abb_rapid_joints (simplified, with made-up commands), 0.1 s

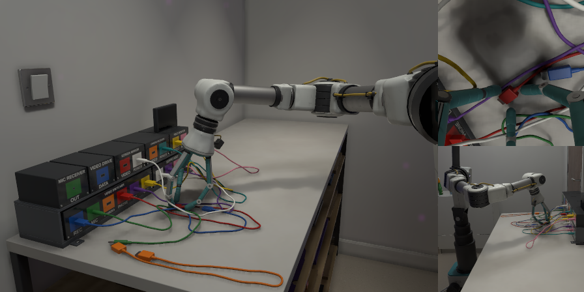R joints 84 57 -74 100 -101 77 89, 623 -203 19, 29 17 -94, -67 74 -7, 34, tips 0 -23 200, 20 12 199, -20 12 200. Torso joints 246. Base. Camera 199 548 393, 37 -89 -25, -93 -38 -1
MoveAbsJ [84.2,57.0,-73.7,99.8,-100.6,76.6,88.9], v10, fine, tool0;
g_MoveTo 33.5;
Set_thumb [0.0,-23.3,199.9];
Set_index [20.0,11.5,199.4];
Set_middle [-20.0,11.6,199.5];
Set_torso [246.3];
Set_base [0.0,0.0,0.0];

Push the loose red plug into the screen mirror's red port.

MoveAbsJ [83.4,56.9,-74.0,99.7,-101.2,75.7,88.9], v50, fine, tool0;
g_MoveTo 24.5;
Set_thumb [0.0,-17.3,199.9];
Set_index [16.0,9.5,199.4];
Set_middle [-16.0,8.6,199.5];
